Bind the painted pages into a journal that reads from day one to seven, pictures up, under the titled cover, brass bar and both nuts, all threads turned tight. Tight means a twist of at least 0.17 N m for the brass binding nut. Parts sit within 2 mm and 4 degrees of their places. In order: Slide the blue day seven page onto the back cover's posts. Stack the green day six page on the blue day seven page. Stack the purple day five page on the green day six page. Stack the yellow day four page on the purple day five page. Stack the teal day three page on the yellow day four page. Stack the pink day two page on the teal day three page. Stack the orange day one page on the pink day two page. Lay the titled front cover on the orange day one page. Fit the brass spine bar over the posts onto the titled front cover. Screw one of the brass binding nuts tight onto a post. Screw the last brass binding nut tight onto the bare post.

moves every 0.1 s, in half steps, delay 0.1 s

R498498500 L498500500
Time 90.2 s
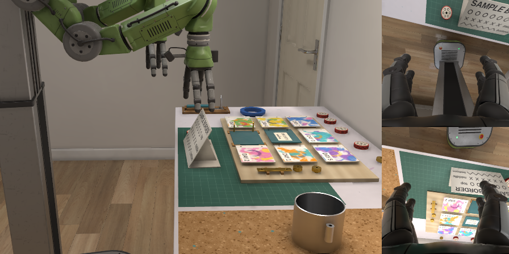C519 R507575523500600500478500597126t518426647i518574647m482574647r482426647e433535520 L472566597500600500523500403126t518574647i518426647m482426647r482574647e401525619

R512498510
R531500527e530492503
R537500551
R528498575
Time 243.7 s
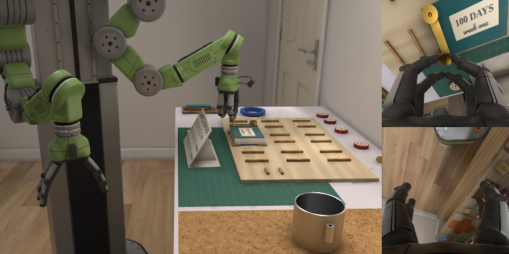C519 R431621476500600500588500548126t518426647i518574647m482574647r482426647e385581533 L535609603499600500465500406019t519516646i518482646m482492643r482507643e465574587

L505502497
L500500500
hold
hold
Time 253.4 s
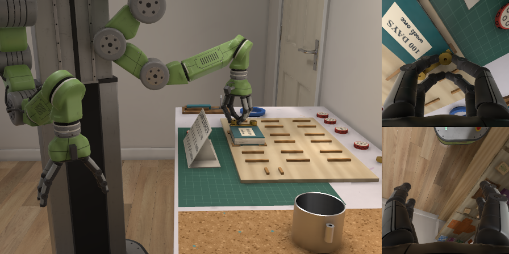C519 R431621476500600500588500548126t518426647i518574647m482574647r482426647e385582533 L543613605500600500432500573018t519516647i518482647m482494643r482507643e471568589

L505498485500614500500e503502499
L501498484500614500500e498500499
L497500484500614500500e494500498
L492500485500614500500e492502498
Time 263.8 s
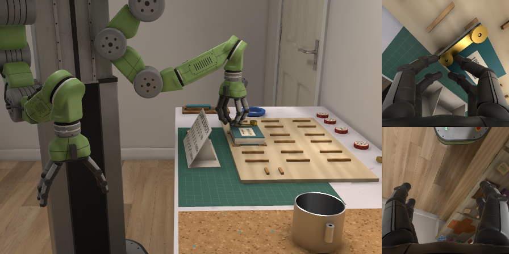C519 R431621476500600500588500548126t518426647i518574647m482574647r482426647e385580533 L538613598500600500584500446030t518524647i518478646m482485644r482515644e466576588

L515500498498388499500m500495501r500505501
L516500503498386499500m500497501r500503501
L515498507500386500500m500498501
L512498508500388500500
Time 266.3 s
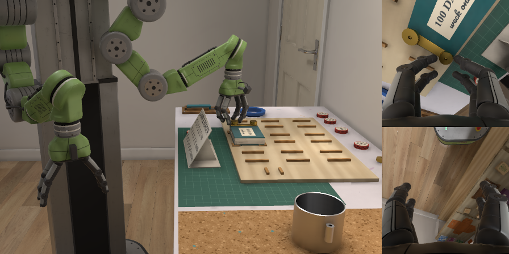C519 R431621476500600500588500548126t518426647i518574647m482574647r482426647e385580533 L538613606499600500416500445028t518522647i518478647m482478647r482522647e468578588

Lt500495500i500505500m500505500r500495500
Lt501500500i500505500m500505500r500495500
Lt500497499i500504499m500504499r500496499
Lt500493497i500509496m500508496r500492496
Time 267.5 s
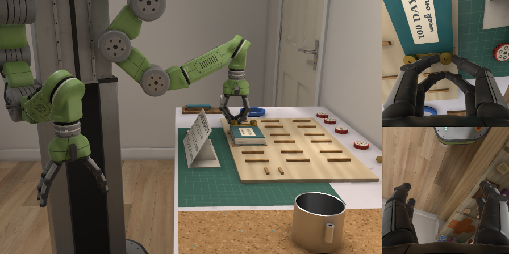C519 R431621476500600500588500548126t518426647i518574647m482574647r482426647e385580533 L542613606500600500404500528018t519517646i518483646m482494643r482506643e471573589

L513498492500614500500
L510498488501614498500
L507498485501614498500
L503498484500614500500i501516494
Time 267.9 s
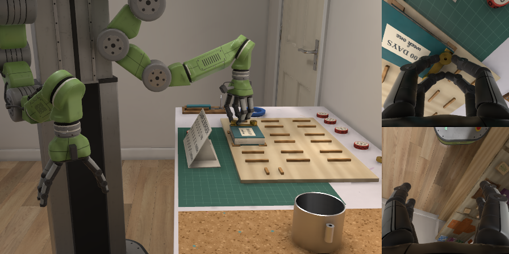C519 R431621476500600500588500548126t518426647i518574647m482574647r482426647e385580533 L544613604500600500449500586018t519517646i518483646m482494643r482506643e472570589

L498500485500614500500e496494499
L494500486500614500500e494502498
L492498485500614500500e490502497
L489498488500616500500e488500498
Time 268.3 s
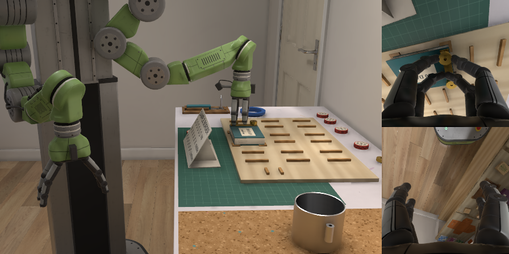C519 R431621476500600500588500548126t518426647i518574647m482574647r482426647e385580533 L545613600500600501541499591018t518517646i518483647m482494643r482506643e470568588

L484498491500616500500e486502498
L483498493500614500500e484502497
L482500497500614500500e484502497
L481498500500614500500e484502497
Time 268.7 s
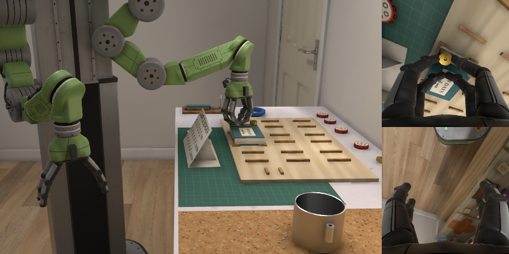C519 R431621476500600500588500548126t518426647i518574647m482574647r482426647e385580533 L542613597500600500596500530018t518517646i518482647m482494643r482506643e467568588

L480498504500614500500e484502497
L482500509500614500500e486502498
L483500514500614500500e488502498
L485498516500614500500e490500497
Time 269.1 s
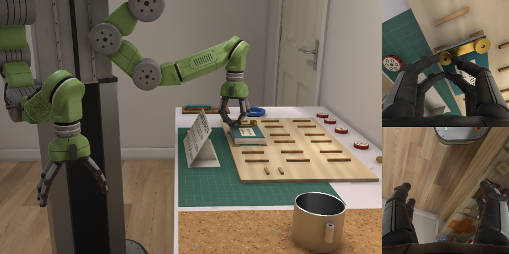C519 R431621476500600500588500548126t518426647i518574647m482574647r482426647e385580533 L538613598500600500585500448018t518517646i518483647m482494643r482506643e464569587

L488498517500614500500e492500498
L492500519500614500500e496496499
L495500522500614500500e500496500
L500498521500606500500e503494499
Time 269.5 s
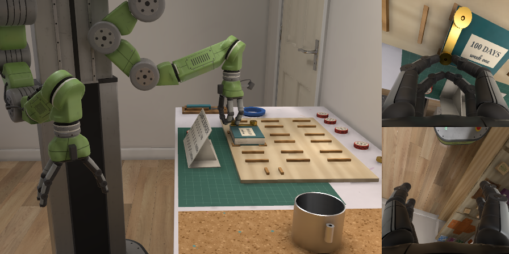C519 R431621476500600500588500548126t518426647i518574647m482574647r482426647e385580533 L536613600500600500527500404018t518517646i518483646m482494643r482506643e462568587

L502498513500566500500
L500498506500524500500i501515494
hold
hold
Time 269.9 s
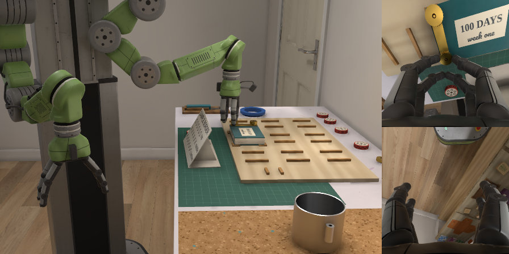C519 R431621476500600500588500548126t518426647i518574647m482574647r482426647e385580533 L536613603499600499476499403018t518518647i518484646m482494643r482506643e463567587

L500500500501494498500t500492497i501511496m500503499r500497499
L501500498501480498500t500497499i500504499m500501500r500499500
L498498493500442500500t500501500i500499500m500499500r500501500
L500498487500404500500t500501500m500499500r500501500
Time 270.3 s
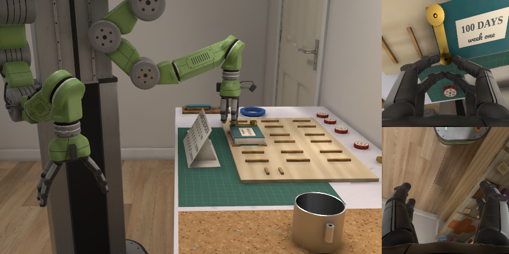C519 R431621476500600500588500548126t518426647i518574647m482574647r482426647e385580533 L536613602500600500487500401019t518519647i518483647m482493644r482507644e463569587

L503498484500384500500t500501500i500498500m500498500r500502500
L507498483500380500500t500501500i500497500m500497500r500503500
L510498487500380500500t500505500i500494500m500492501r500508501e514512502
L514500490498380499500t500504500i500496500m500489502r500511502e514502502
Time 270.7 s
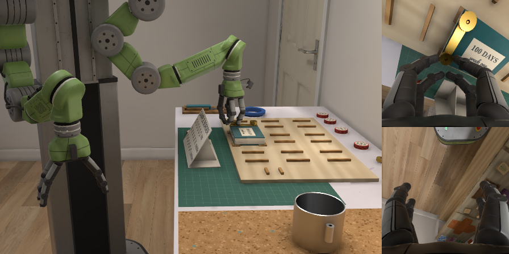C519 R431621476500600500588500548126t518426647i518574647m482574647r482426647e385580533 L537613599500600500566500425025t518521647i518480647m482490644r482509644e465573587

Re500502500 L515500492498380499500t500502499m500489502r500511502e514494502
Re500504500 L516498497500380500500m500492502r500508502e514492502
L515498500500382500500t500499500r500505501e516496503
L515500505500380500500m500497501e518504503
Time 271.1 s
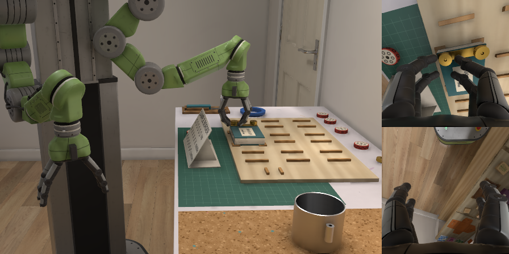C519 R431621476500600500588500548126t518426647i518574647m482574647r482426647e385581533 L541613597500600500600500504031t518524646i518477647m482479646r482521646e468572588

L516498509500380500500e518504503
L513498512500380500500e516500503
L510498514500382500500e511498504
L507500517500380500500e510500503
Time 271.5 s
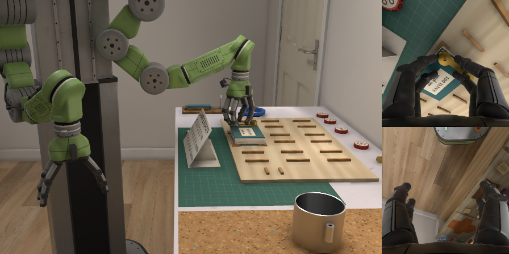C519 R431621476500600500588500548126t518426647i518574647m482574647r482426647e385581533 L544613599500600500560500580031t518523647i518477647m482477647r482523646e471572588

L503500518501380498500e506502502
L498500518501380498500e501502503
L496500520500380500500e499502502
L492500519500390500500e497502501
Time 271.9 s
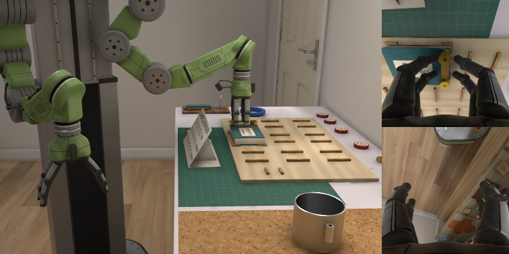C519 R431621476500600500588500548126t518426647i518574647m482574647r482426647e385581533 L545613603500600500475500597031t518523647i518477647m482477647r482523646e472572589

L493500510500432500500e496500501
L497498503500474500500e498500499
hold
hold
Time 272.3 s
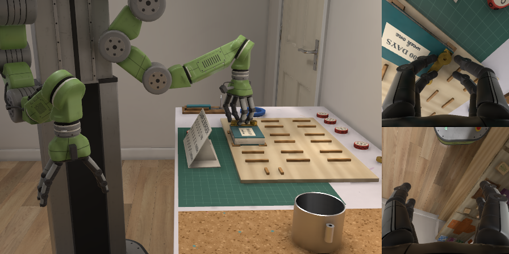C519 R431621476500600500588500548126t518426647i518574647m482574647r482426647e385581533 L544613605500600500437500578031t518523647i518477647m482477647r482523646e472572589

Lt500497500i500503500m500503500r500498501
Lt500494500i500505500m500505500r500496501
L498500499i500505500m500505500r500495500
Lt500494500i500505500m500505500r500494500
Lt500498500i500501500m500505500r500494500
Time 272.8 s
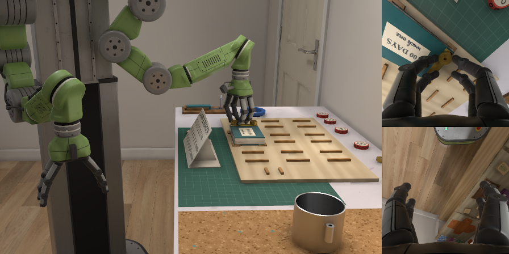C519 R431621476500600500588500548126t518426647i518574647m482574647r482426647e385581533 L544613604500600500438499578021t518518647i518481647m482481647r482519647e472573589

Lt500496498i500506498m500504498r500495498
Lt500492497i500511496m500509496r500491496
Lt500489495i500516493m500512494r500488494
L498498499500508500500i500515494m500509496r500491496
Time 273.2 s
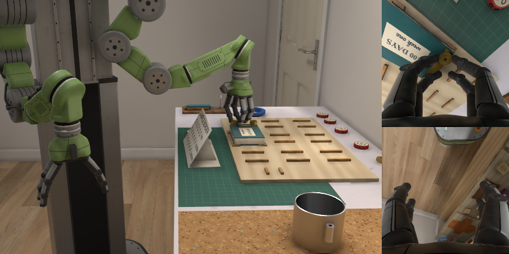C519 R431621476500600500588500548126t518426647i518574647m482574647r482426647e385581533 L544613604499600500438499578019t518517647i518482646m482489644r482510644e472573589

L502498494500548500500t500489496i500516494m500506498r500494498
L504498489500590500500
L503498484500610500500
L499498483498614499500
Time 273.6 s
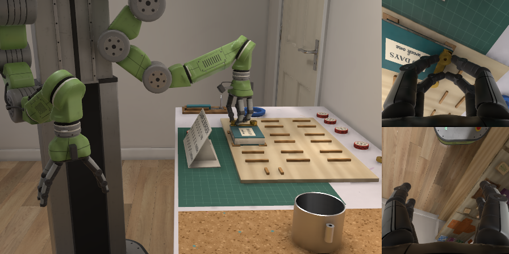C519 R431621476500600500588500548126t518426647i518574647m482574647r482426647e385581533 L545613603499600501478499598018t518516646i518482646m482493642r482506643e472570589

L495498484498614499500
L492498485500614500500e489492496
L490498486501614498500e488502498
L485498489500614500500e486502498
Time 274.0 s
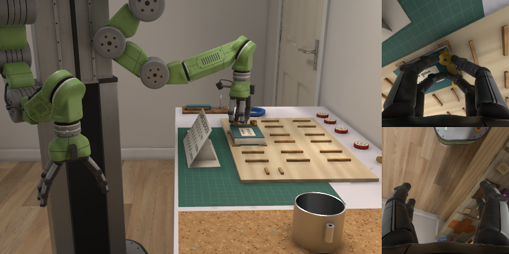C519 R431621476500600500588500548126t518426647i518574647m482574647r482426647e385581533 L544613599500600500559500581018t518516646i518482646m482493643r482506643e469568588

L483498493500614500500e484500497
L483498495500614500500e484502497
L482498498500616500500e484502497
L480498504500616500500e486502498
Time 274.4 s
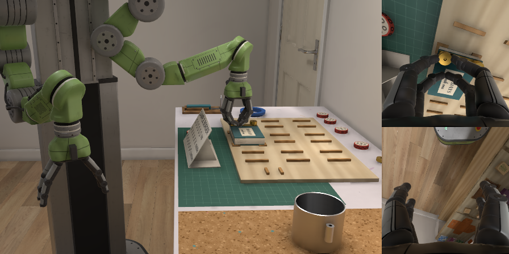C519 R431621476500600500588500548126t518426647i518574647m482574647r482426647e385581533 L541613597500600500600500509018t518516646i518482646m482493643r482506643e466568587

L481498507500614500500e486498498
L484498512500614500500e488498498
L485498514500614500500e492498498
L489498515500608500500e494502498
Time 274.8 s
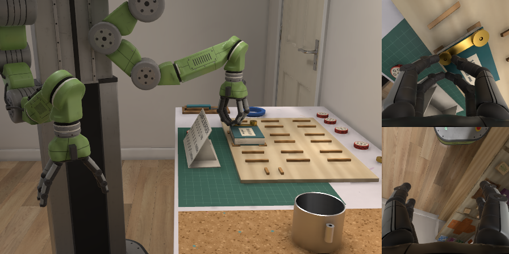C519 R431621476500600500588500548126t518426647i518574647m482574647r482426647e385581533 L538613598500600500579500439018t518516647i518482646m482493643r482506643e463568587

L494498513500568500500e500504500
L498498506e502502501
Le502500501
L499498502500500500500
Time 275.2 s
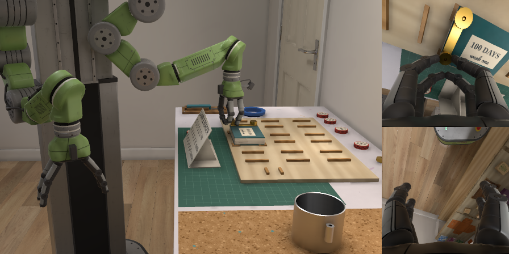C519 R431621476500600500588500548126t518426647i518574647m482574647r482426647e385581533 L536613600500600500539500408018t518517647i518483646m482493643r482506643e463569587

hold
hold
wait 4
L499498502500494500500i500514495
L500498500500482500500t500495498i500506498m500502499r500498499
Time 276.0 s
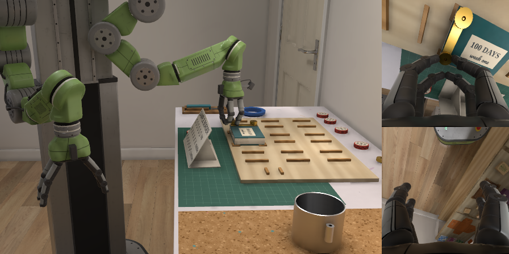C519 R431621476500600500588500548126t518426647i518574647m482574647r482426647e385581533 L536613600500600499539500408018t518517647i518483646m482493643r482506643e463569587

L503498497500448500500t500501500i500499500m500499500r500501500
L507496492500412500500
L509496490500396500500t500501500i500498500m500498500r500502500
L513500493500394500500t500501500i500498500m500498500r500502500e514510502
